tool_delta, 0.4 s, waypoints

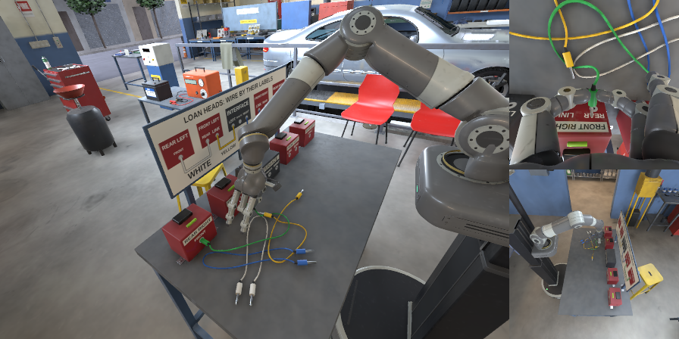R -62 595 596, -11 99 -1, -52 -7 -85, 7, tips 0 -18 157, 30 97 176, 0 13 160, -30 95 176. Base. Camera 679, -5 58 81, 100 8 0

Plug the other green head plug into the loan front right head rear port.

R492511543501506496493t500510494i500500500m500484490r500501500 B500500500
